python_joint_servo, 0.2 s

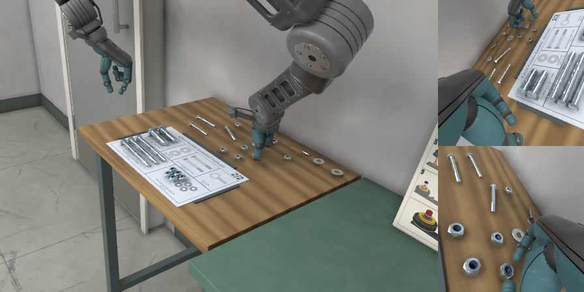R joints 44 39 -99 88 17 -23 46, 421 -98 12, -1 0 -100, 70 72 -1, 16, tips 17 25 106, 17 69 108, 6 43 74, -10 40 66. L joints -11 83 -63 137 -17 -37 69, 182 247 129, -8 5 -100, -84 54 10, 4, tips 15 -33 124, 16 -61 126, 6 -44 74, -10 -40 66. Torso joints 531. Base. Camera -296 -847 568, 55 70 -46, 80 -59 5
right.servo_j([0.771, 0.674, -1.731, 1.536, 0.304, -0.405, 0.799])
right.gripper.move(0.016)
right.move_thumb(0.017, 0.025, 0.106)
right.move_index(0.017, 0.069, 0.108)
right.move_middle(0.006, 0.043, 0.074)
right.move_ring(-0.010, 0.040, 0.066)
left.servo_j([-0.193, 1.449, -1.103, 2.389, -0.303, -0.648, 1.201])
left.gripper.move(0.004)
left.move_thumb(0.015, -0.033, 0.124)
left.move_index(0.016, -0.061, 0.126)
left.move_middle(0.006, -0.044, 0.074)
left.move_ring(-0.010, -0.040, 0.066)
torso.move(0.531)
base.move(0.000, 0.000, 0.000)

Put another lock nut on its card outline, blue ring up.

right.servo_j([0.746, 0.638, -1.720, 1.476, 0.289, -0.384, 0.802])
right.move_middle(0.006, 0.044, 0.074)
left.servo_j([-0.192, 1.448, -1.103, 2.388, -0.303, -0.648, 1.200])
left.move_index(0.016, -0.060, 0.126)
left.move_ring(-0.010, -0.041, 0.065)
